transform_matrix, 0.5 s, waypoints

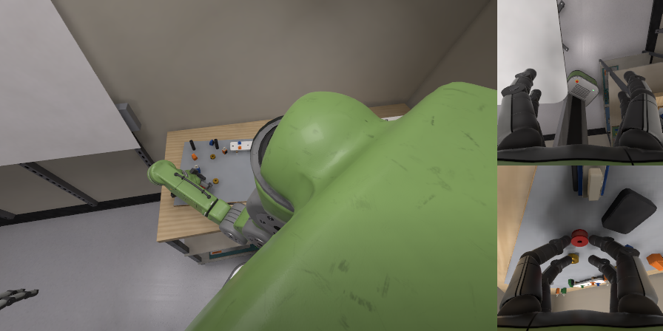R 475 -290 37, -10 -46 -88, 98 -20 0, 26, tips 19 -21 147, 18 21 147, -18 21 147, -18 -22 147. L 515 323 201, 0 0 -100, 52 -85 0, 126, tips 18 74 147, 18 -74 147, -18 -74 147, -18 74 147. Base. Head -56 55. Camera 75 -59 782, 32 -48 -82, -83 -56 0
right matrix: 0.176 0.980 -0.097 0.475 0.867 -0.201 -0.457 -0.290 -0.467 -0.004 -0.884 0.037; gripper: 0.026; thumb: 0.019 -0.021 0.147; index: 0.018 0.021 0.147; middle: -0.018 0.021 0.147; ring: -0.018 -0.022 0.147
left matrix: 0.855 0.519 0.003 0.515 0.519 -0.855 -0.002 0.323 0.002 0.003 -1.000 0.201; gripper: 0.126; thumb: 0.018 0.074 0.147; index: 0.018 -0.074 0.147; middle: -0.018 -0.074 0.147; ring: -0.018 0.074 0.147
base: 0.000 0.000 0.000
head: -0.978 0.961

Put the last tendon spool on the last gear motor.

right matrix: 0.177 0.980 -0.093 0.475 0.867 -0.200 -0.456 -0.289 -0.465 0.000 -0.885 0.036; gripper: 0.005; thumb: 0.019 -0.001 0.139; index: 0.018 -0.005 0.136; middle: -0.018 -0.005 0.136; ring: -0.018 0.004 0.137
left matrix: 0.855 0.519 0.003 0.515 0.519 -0.855 0.000 0.323 0.003 0.002 -1.000 0.201
